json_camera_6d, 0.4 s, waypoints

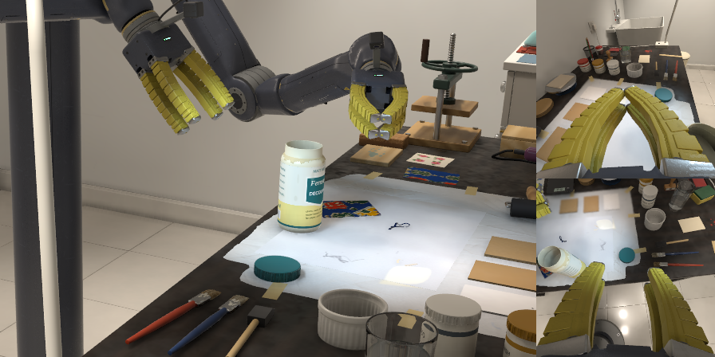R -94 -94 1310, 58 81 -7, -53 31 -79, 66. L 182 -84 1404, -7 56 -83, -100 -6 4, 0. Camera 515, 5 -96 -29
{"right": {"position": [-0.094, -0.094, 1.310], "rotation": [0.616, -0.500, -0.609, -0.530, 0.309, -0.790], "gripper": 0.066}, "left": {"position": [0.182, -0.084, 1.404], "rotation": [0.031, -0.826, -0.563, -0.997, -0.064, 0.038], "gripper": 0.000}}

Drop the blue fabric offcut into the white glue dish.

{"right": {"position": [-0.095, -0.093, 1.310], "rotation": [0.615, -0.502, -0.608, -0.529, 0.309, -0.790], "gripper": 0.066}, "left": {"position": [0.186, -0.079, 1.414], "rotation": [0.034, -0.826, -0.562, -0.998, -0.062, 0.030], "gripper": 0.015}}
